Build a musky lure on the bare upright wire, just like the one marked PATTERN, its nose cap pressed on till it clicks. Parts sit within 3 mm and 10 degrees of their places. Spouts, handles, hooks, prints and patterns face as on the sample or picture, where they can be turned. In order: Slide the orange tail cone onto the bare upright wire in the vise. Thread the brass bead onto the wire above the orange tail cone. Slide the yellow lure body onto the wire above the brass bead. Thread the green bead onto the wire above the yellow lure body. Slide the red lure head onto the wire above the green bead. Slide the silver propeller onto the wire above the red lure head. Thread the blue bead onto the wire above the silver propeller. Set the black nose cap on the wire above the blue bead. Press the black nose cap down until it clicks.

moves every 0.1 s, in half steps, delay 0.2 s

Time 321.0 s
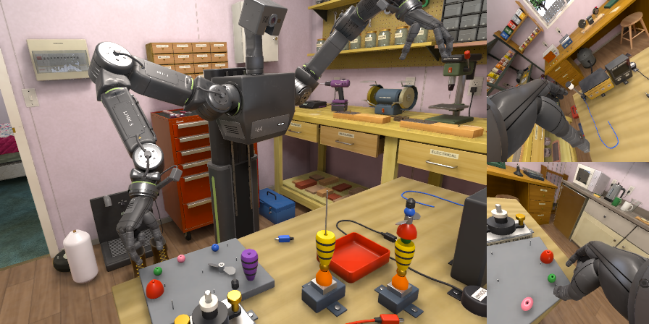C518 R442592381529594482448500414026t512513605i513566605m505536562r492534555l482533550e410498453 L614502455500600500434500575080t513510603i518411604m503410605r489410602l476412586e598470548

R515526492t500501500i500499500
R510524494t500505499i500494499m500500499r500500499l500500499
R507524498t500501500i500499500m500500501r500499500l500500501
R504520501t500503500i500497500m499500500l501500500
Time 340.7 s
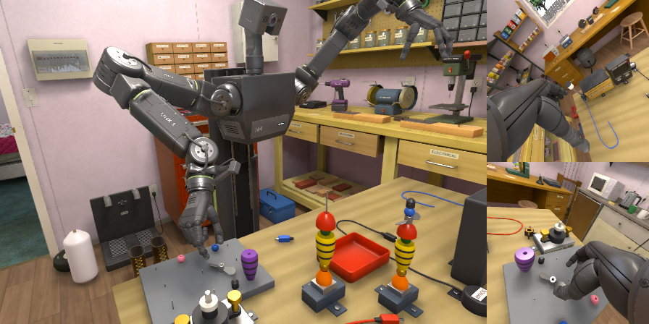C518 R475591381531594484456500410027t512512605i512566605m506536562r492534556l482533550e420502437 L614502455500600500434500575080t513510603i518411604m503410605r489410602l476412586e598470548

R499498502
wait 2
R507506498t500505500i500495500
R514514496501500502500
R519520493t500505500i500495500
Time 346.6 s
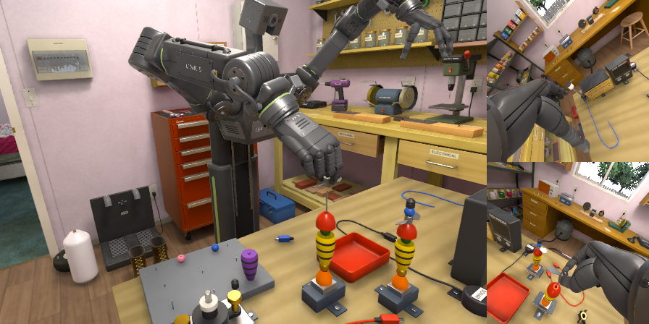C518 R527547361528594519556500417001t513530604i514549605m506538552r492535547l482535543e447494424 L614502455500600500434500575080t513510603i518411604m503410605r489410602l476412586e598470548

R501504504
R501508504
R501512504
R501514504
R501520504500502500500
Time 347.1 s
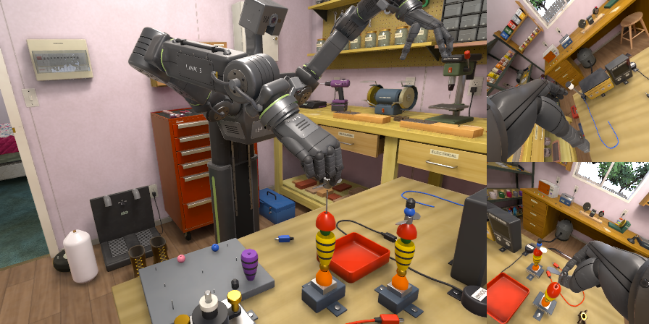C518 R527548361528594518556500417001t513530604i514549605m506538552r492535547l482535543e448495424 L614502455500600500434500575080t513510603i518411604m503410605r489410602l476412586e598470548

R499526504500506500500
R499538504500510500500t503511497r500501500
R499546504500512500500
R499544504500510500500
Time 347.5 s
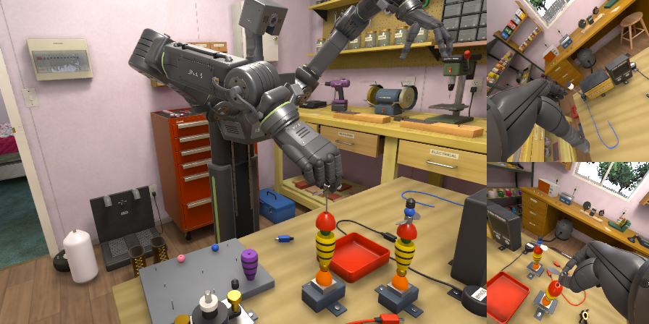C518 R527551362528594518555500416001t513530604i514549605m506538552r492535547l482535543e448495423 L614502455500600500434500575080t513510603i518411604m503410605r489410602l476412586e598470548

R501534504
hold
hold
R499502504
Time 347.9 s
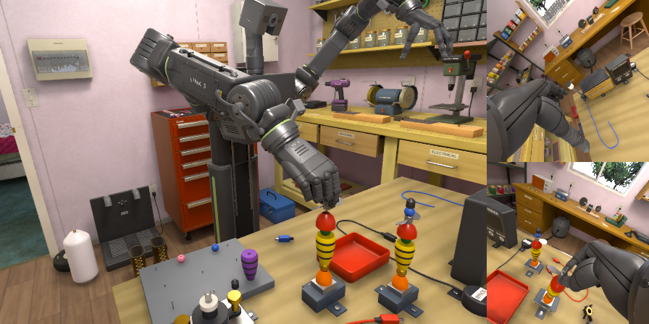C518 R527558362529594517550500414001t515530604i514549605m506538552r492536547l482535543e449495423 L614502455500600500434500575080t513510603i518411604m503410605r489410602l476412586e598470548

hold
hold
Rt500511496
Rt500509497i501491497
Rt500503499i500497499
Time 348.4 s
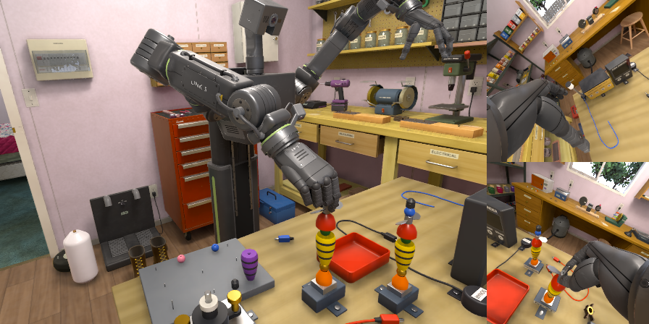C518 R527560362529594517550500413001t515530604i514549605m506538552r492536547l482535543e449496423 L614502455500600500434500575080t513510603i518411604m503410605r489410602l476412586e598470548

Rt501499500i500501500
Rt501499500i500501500
Rt500498500i500502500
Rt500498500i500502500
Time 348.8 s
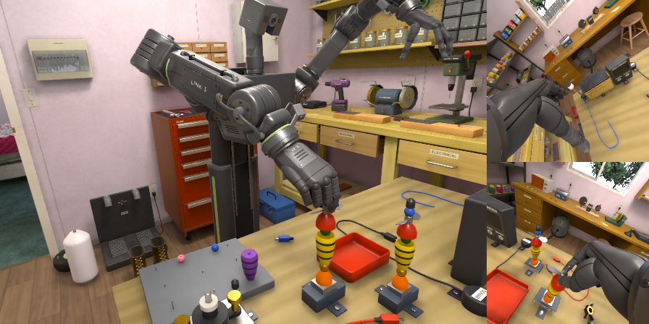C518 R527560362529594517550500413002t514529605i513550605m506538552r492536547l482535543e449496423 L614502455500600500434500575080t513510603i518411604m503410605r489410602l476412586e598470548

Rt500494500i500506500m500500501r500499501l500500501
Rt499494500m500499505r500499504
Ri499504500m500498506r500499503l500498504
Rm499499506r500499506l501497504
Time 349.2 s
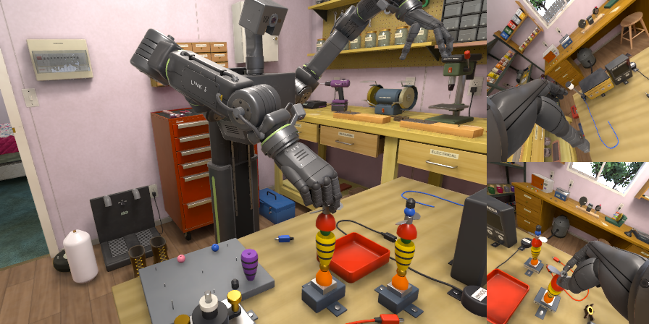C518 R527560362529594517550500413007t514526605i514553605m506538552r492536547l482535543e449496423 L614502455500600500434500575080t513510603i518411604m503410605r489410602l476412586e598470548

R499496502t499499500m499500505l501498504
R492482498l501500503
R478466496m500500502r500500502l500501503
R452454501m500500502l500500501
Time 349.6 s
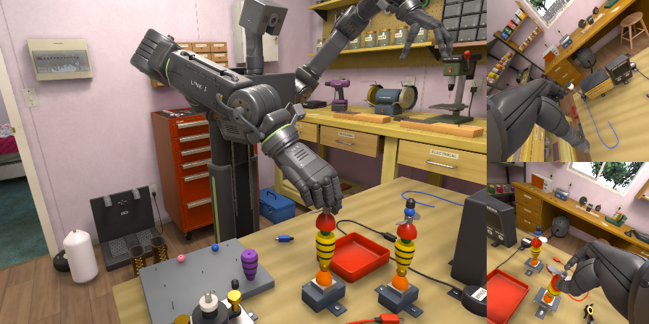C518 R527560362529594517550500413012t514521605i513557605m505536559r492534553l482532547e449496423 L614502455500600500434500575080t513510603i518411604m503410605r489410602l476412586e598470548

R423454514500498500500l500500501
R400472536500496500500e406510540
R388494560499494502500
R385526576499492502500
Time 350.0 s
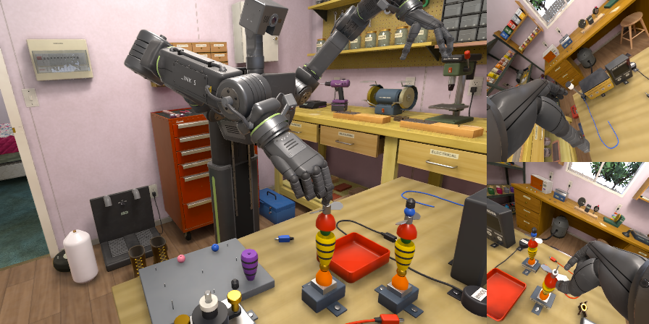C518 R521554361529594517550500413013t513521605i513557605m505536562r492534555l482533549e443496425 L614502455500600500434500575080t513510603i518411604m503410605r489410602l476412586e598470548

R390550581500490500500e382564558
R401572580502488501500e400556559
R407584580502486501500e423534559
R409592578502486501500e442512559
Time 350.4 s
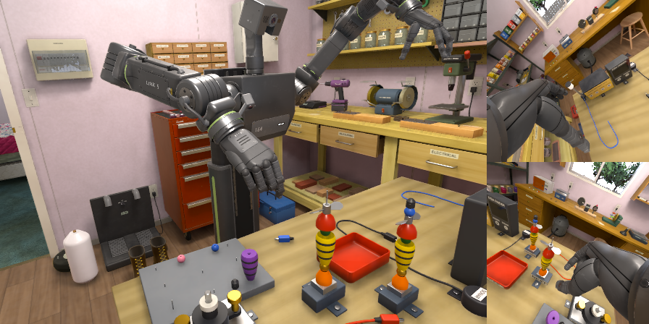C518 R503555370529594517552499415013t513521605i513557605m505536562r492534555l482533550e424501434 L614502455500600500434500575080t513510603i518411604m503410605r489410602l476412586e598470548

R406594575502488501500
R402594574502488501500
R403594571502490501500
R411594564
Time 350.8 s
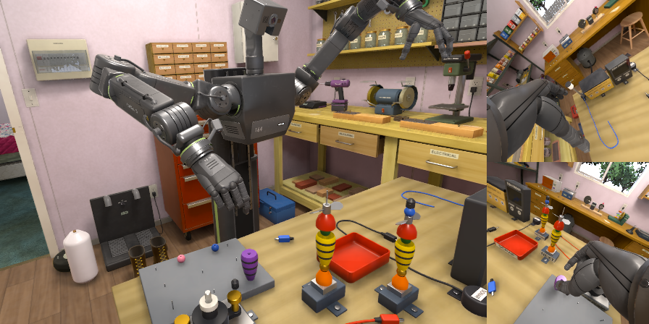C518 R489569382528594519558499419013t513521605i513557605m505536562r492534555l482533550e413505443 L614502455500600500434500575080t513510603i518411604m503410605r489410602l476412586e598470548

R424592556501494502500
R447578539
R468560524
R486538513
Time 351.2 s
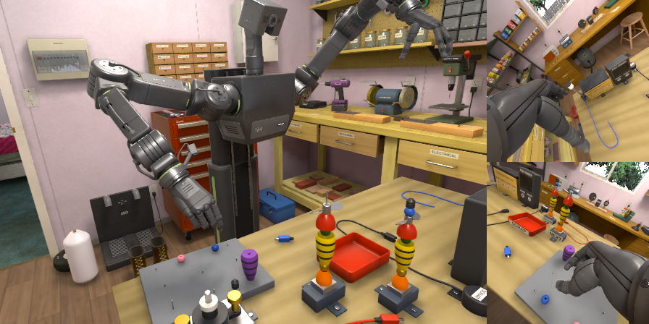C518 R474584391528594521562499421013t513521605i513557605m505536562r492534555l482533550e407508451 L614502455500600500434500575080t513510603i518411604m503410605r489410602l476412586e598470548

hold
hold
hold
R499498504
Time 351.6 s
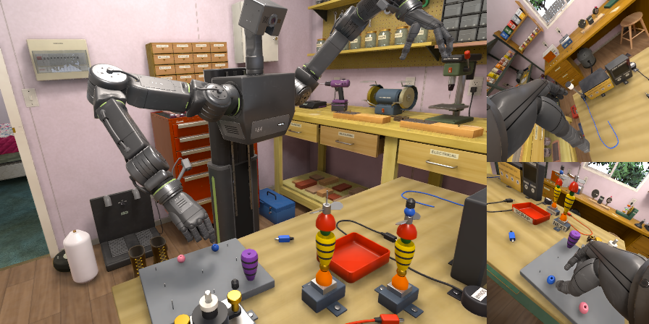C518 R471592394527594522563500422013t513521605i513557605m505536562r492534555l482533550e405511451 L614502455500600500434500575080t513510603i518411604m503410605r489410602l476412586e598470548

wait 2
R506506508t500498500i500502500
R513512514
R517520519499500498500i500502500
R517522519
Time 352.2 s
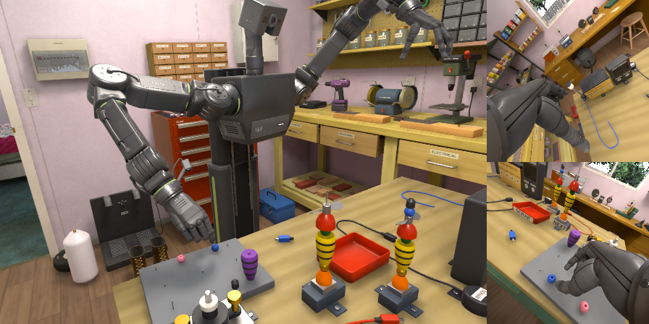C518 R470592394526594522563500422013t513521605i513558605m505536562r492534555l482533550e405511451 L614502455500600500434500575080t513510603i518411604m503410605r489410602l476412586e598470548

R512524516
R509526511
R506524508
R503522505
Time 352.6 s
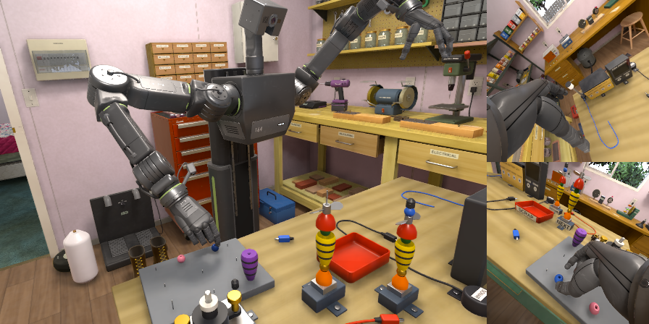C518 R473596397527594521563499422016t513519605i513559605m505536562r492534555l482533550e406511450 L614502455500600500434500575080t513510603i518411604m503410605r489410602l476412586e598470548

hold
hold
R499502502
hold
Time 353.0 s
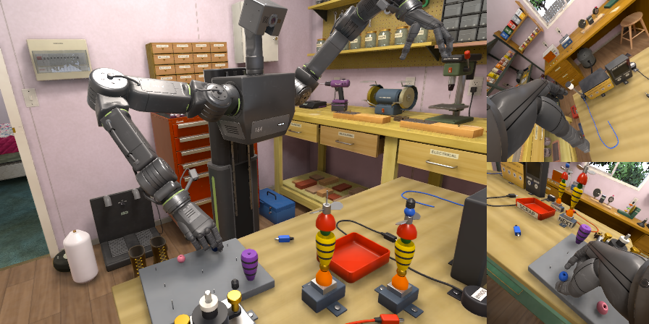C518 R474599398527594521563499422016t513519605i513560605m505536562r492534555l482533550e406513449 L614502455500600500434500575080t513510603i518411604m503410605r489410602l476412586e598470548

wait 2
Rt500504500i500497500
Rt500506500i500495500
Ri500495500
Rt500505500i500495500
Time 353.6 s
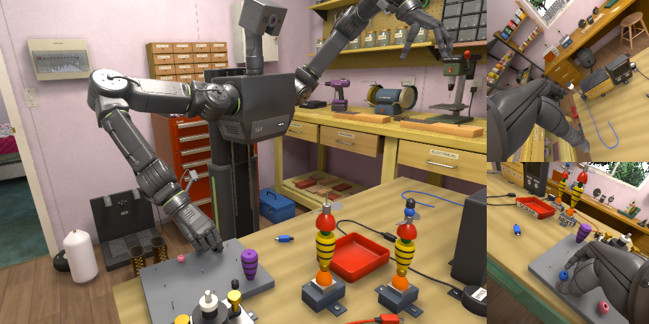C518 R474600397527594521563499422015t513520605i513559605m505536562r492534555l482533550e406514448 L614502455500600500434500575080t513510603i518411604m503410605r489410602l476412586e598470548

Rt499505500i500494500
Ri500494500
Rt500505500i501494500
Rt501504498i501495498
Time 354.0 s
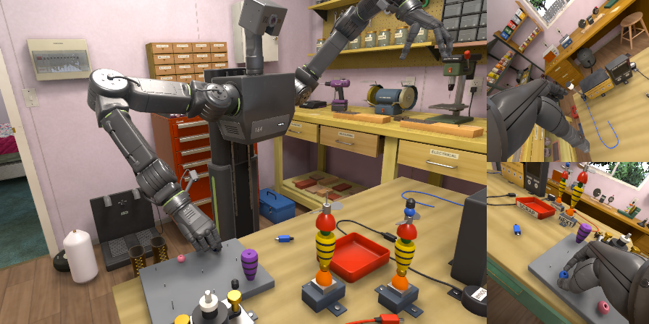C518 R474600397527594521563499422006t513526605i513553606m505536562r492534555l482533550e406514448 L614502455500600500434500575080t513510603i518411604m503410605r489410602l476412586e598470548

Rt501509497i501492497m500500498r500500498l500500499
Rt502513495i502488495m500500497l500500498
R501496502r500500497l501500498
R501480502i502488496m500500497l501500498
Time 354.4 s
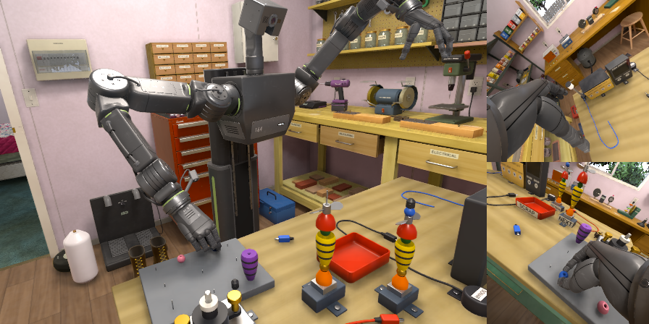C518 R474600397527594521563499422004t513527605i513551606m505536562r492534555l482533550e406514448 L614502455500600500434500575080t513510603i518411604m503410605r489410602l476412586e598470548

R506460500m500500497r500500498l501500498
R522434488500504500500r500500498l500500498
R542418475500506500500
R561406461500510500500m500500497r499500498l500500498e539440473
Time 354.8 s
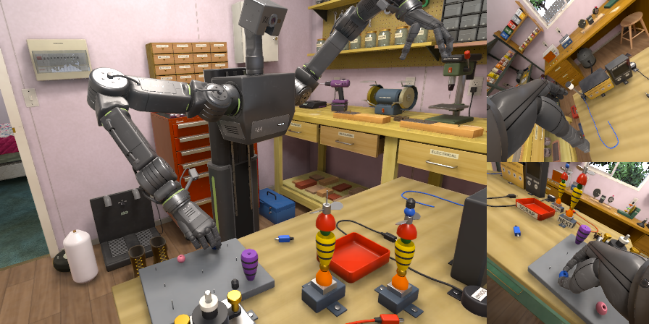C518 R474598397527594521563499422003t513528604i513551605m505536558r492534552l483533547e406512449 L614502455500600500434500575080t513510603i518411604m503410605r489410602l476412586e598470548

R573402454500512500500
R581400450500514500500r500500498l500501498
R585398447498516499500m500500498r500501498
R587398448499518498500
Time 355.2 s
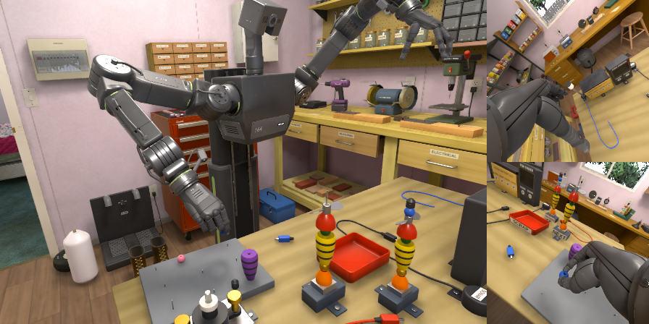C518 R481585392528594520559500419003t513528604i513551605m505537555r492534550l482533545e411504446 L614502455500600500434500575080t513510603i518411604m503410605r489410602l476412586e598470548

R587398448499518498500
R587398450499518498500m500501499r500501499l500501499e578436472
R587398450499516498500e582438475
R587400450499516498500e584444476
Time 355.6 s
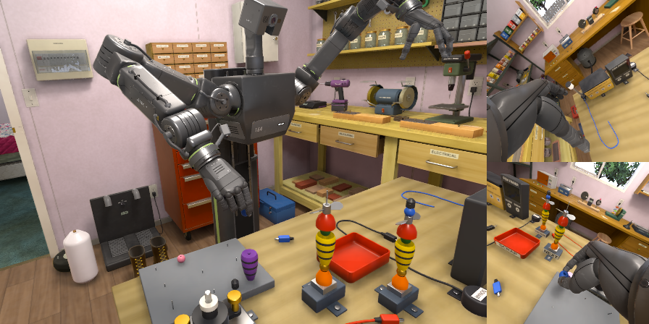C518 R494569383529594518552500414003t513528604i513551605m505537554r492535548l482534544e421494441 L614502455500600500434500575080t513510603i518411604m503410605r489410602l476412586e598470548

R587404450499514498500e584456476
R585416449499512498500
R583432448
R578456451
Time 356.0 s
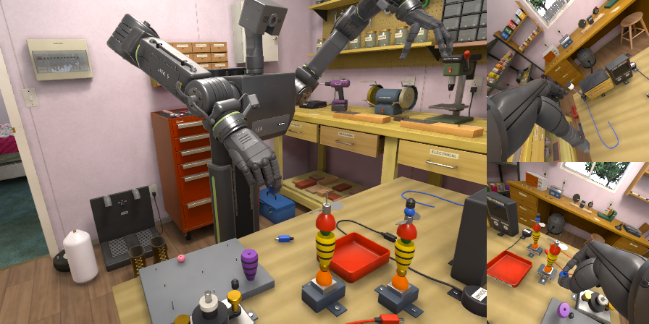C518 R508554374530594515544500410003t513528604i513551605m505537553r492535547l482535543e434485437 L614502455500600500434500575080t513510603i518411604m503410605r489410602l476412586e598470548

R573478454
R561498461
R550510470498502499500
R530514481
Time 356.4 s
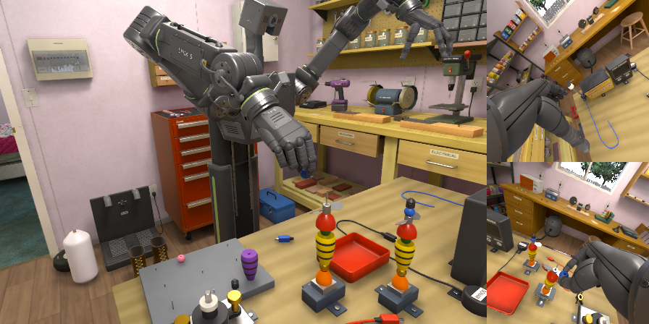C518 R520546366531594514541500409003t513528604i513551605m505537553r492535547l482535543e445483432 L614502455500600500434500575080t513510603i518411604m503410605r489410602l476412586e598470548

R515512492e515516483
R504508499
hold
hold
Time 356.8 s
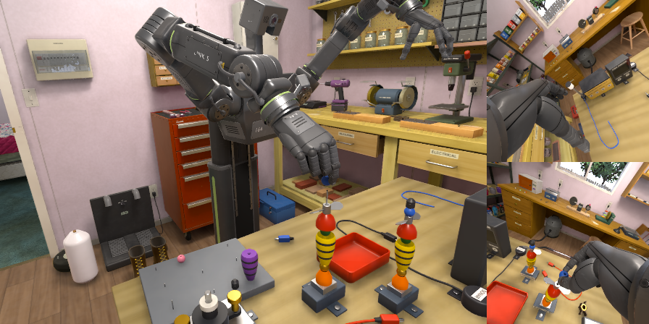C518 R527547362531594513540500409003t513528604i513551605m505537553r492535547l482535543e452485428 L614502455500600500434500575080t513510603i518411604m503410605r489410602l476412586e598470548

hold
hold
R499502502
R499508502
R499514502
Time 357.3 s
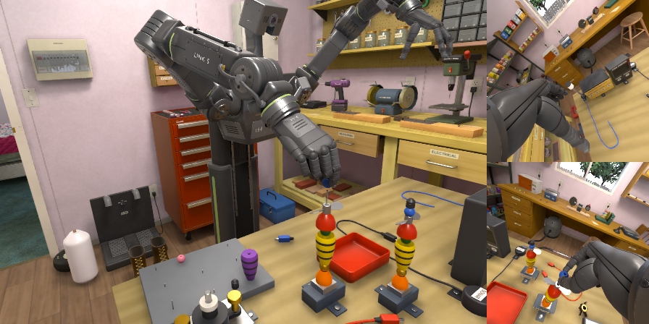C518 R527548362532594513540499408003t513528604i513551605m505537553r492535547l482535543e451486428 L614502455500600500434500575080t513510603i518411604m503410605r489410602l476412586e598470548

R499518504
R499524504
R499530504
R501528504
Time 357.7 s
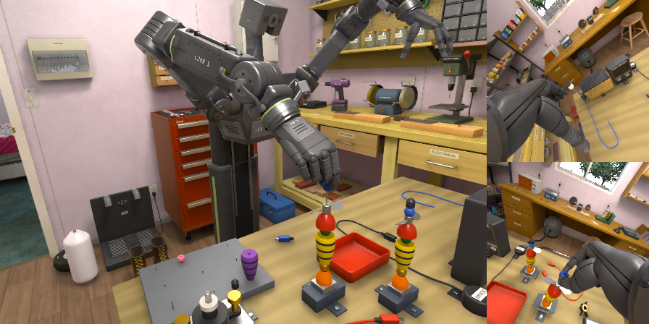C518 R527550362532594513540499408003t513528604i513551605m505537553r492535547l482535543e452487427 L614502455500600500434500575080t513510603i518411604m503410605r489410602l476412586e598470548

R501524504
hold
R499506502
hold
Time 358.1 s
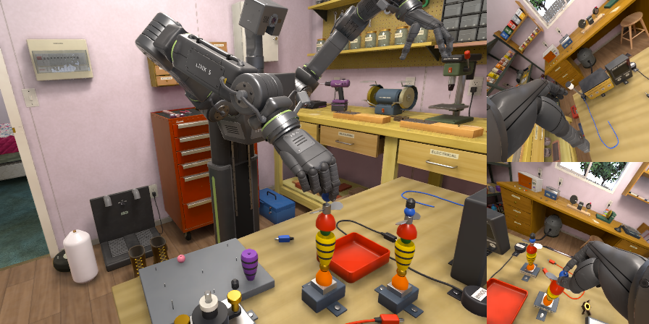C518 R527555362532594513540499408003t513528604i513551605m505537553r492535547l482535543e452488426 L614502455500600500434500575080t513510603i518411604m503410605r489410602l476412586e598470548

hold
hold
Rt501506498i501494498
Rt500501500i500499500
Rt500499500i500501500
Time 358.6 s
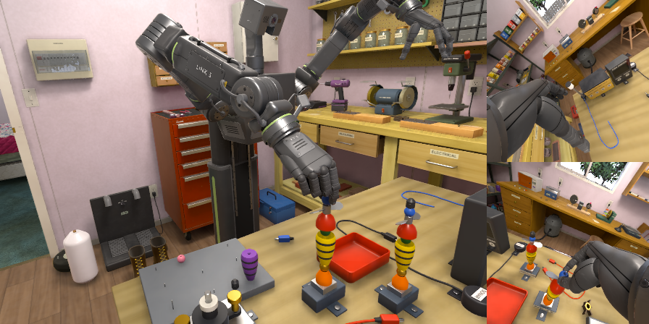C518 R527556362532594513540499408003t513528604i513551605m505537553r492535547l482535543e452488426 L614502455500600500434500575080t513510603i518411604m503410605r489410602l476412586e598470548

Rt500498500i500502500
Rt500498500i500502500
Rt500497500i500503500
Rt500495500i499505500m500500503r500499503l500500502
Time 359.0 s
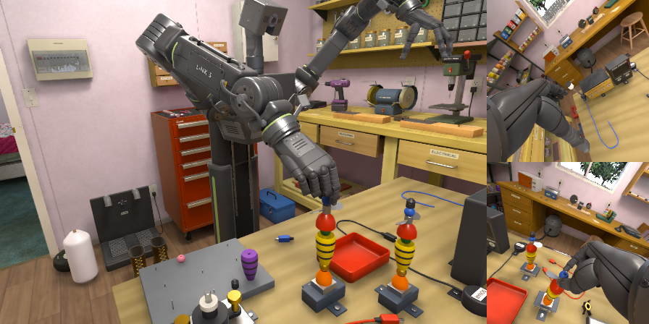C518 R527556362532594513540499408006t513526604i513553606m505537553r492535547l482535543e452488426 L614502455500600500434500575080t513510603i518411604m503410605r489410602l476412586e598470548

Rm500500504l500499503
Rm500498505r500498504l500498505
Rt500498500m500499505r500499505
Rm500501503l500500502
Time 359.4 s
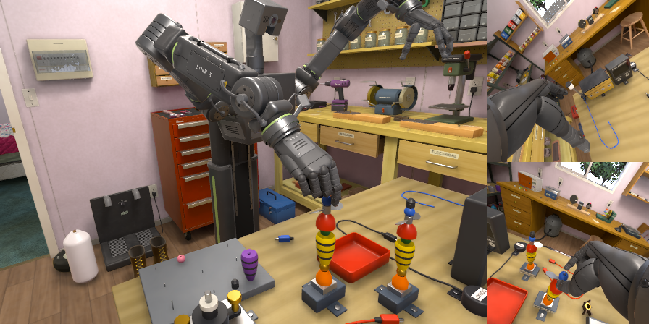C518 R527556362532594513540499408013t513522604i512558606m505537556r492534550l482534545e452488426 L614502455500600500434500575080t513510603i518411604m503410605r489410602l476412586e598470548

Rm500501503l501500501
R495490503m500500502l501500501
R488476499m500500502r500500501l501499502
R470470496m500500502
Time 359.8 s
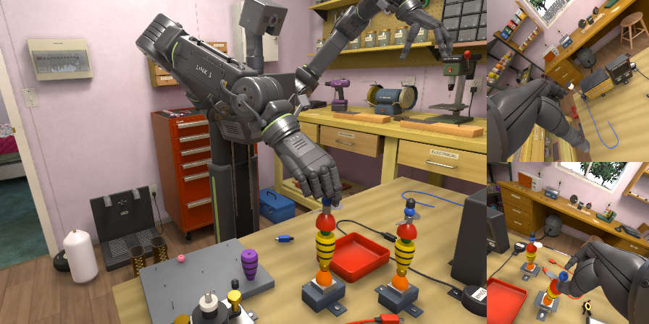C518 R527556362532594513540499408015t512520604i512559606m505537560r492533554l482533548e452488426 L614502455500600500434500575080t513510603i518411604m503410605r489410602l476412586e598470548

R443476490
R417500493500498500500
R398530502500496500500
R391558511500494500500e411554513
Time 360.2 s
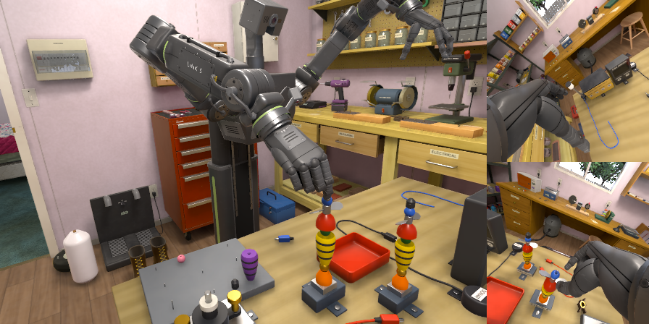C518 R522552360532594513540499408015t512520604i512559606m505537562r492533555l482532550e448489427 L614502455500600500434500575080t513510603i518411604m503410605r489410602l476412586e598470548

R392576515502492501500e413562515
R398586517502492501500e419572515
R401592518501492502500
R408598518499492502500
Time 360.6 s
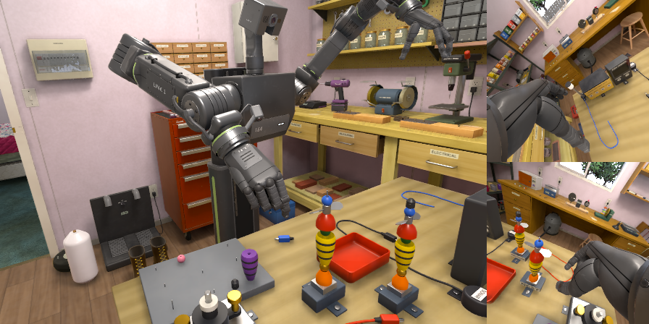C518 R505561361532594514543499410015t512520604i512559606m505537562r492533555l482532550e434496429 L614502455500600500434500575080t513510603i518411604m503410605r489410602l476412586e598470548

R412602517499492502500
R422602518
R436600515
R453588514
